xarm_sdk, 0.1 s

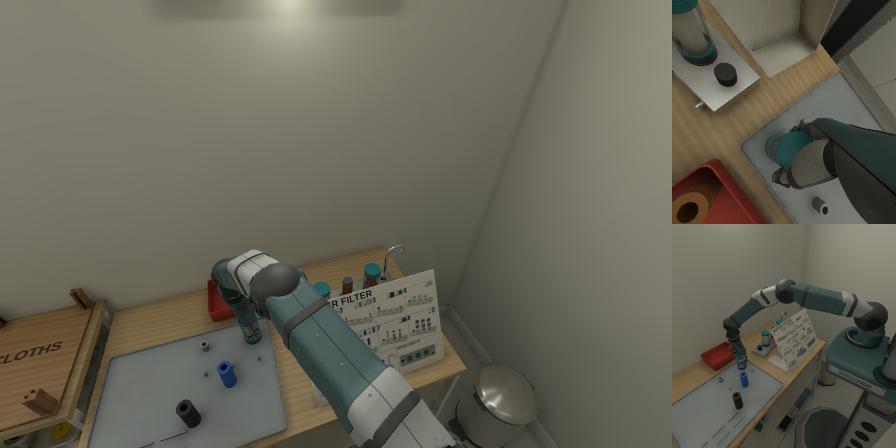R 670 240 95, 57 10 -81, -80 -15 -58, 70, tips 12 41 125, 23 124 115, 4 128 120. Base. Camera 22 146 940, 74 -25 -62, -32 -95 0
arm.set_servo_cartesian([670.1, 239.7, 95.3, -144.5, -0.4, -79.6])
arm.set_gripper_position(618)
arm.move_thumb(11.6, 41.3, 124.6)
arm.move_index(23.2, 123.8, 115.1)
arm.move_middle(4.3, 128.5, 120.4)
base.move(0.0, 0.0, 0.0)

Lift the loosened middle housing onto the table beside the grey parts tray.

arm.set_servo_cartesian([670.2, 239.7, 96.0, -144.5, -0.4, -79.6])
arm.set_gripper_position(717)
arm.move_thumb(10.6, 28.3, 127.6)
arm.move_index(24.2, 126.8, 113.1)
arm.move_middle(4.3, 136.5, 115.4)
base.move(-0.1, 0.0, 0.0)
